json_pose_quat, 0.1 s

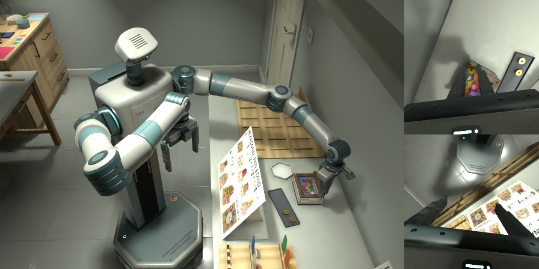R 359 -45 337, 0 0 -100, 0 100 0, 128. L 768 393 81, 0 0 -100, -12 -99 0, 26. Base. Camera 1036 -586 1227, -54 52 -67, 71 71 -3
{"right": {"position": [0.359, -0.045, 0.337], "rotation": [0.001, 0.000, -1.000, 0.001], "gripper": 0.128}, "left": {"position": [0.768, 0.393, 0.081], "rotation": [0.001, 0.998, -0.061, 0.000], "gripper": 0.026}, "base": [0.000, 0.000, 0.000]}

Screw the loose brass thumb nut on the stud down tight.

{"right": {"rotation": [0.001, 0.000, -1.000, 0.000]}, "left": {"position": [0.768, 0.394, 0.082], "rotation": [0.001, 0.975, 0.221, -0.001], "gripper": 0.036}}
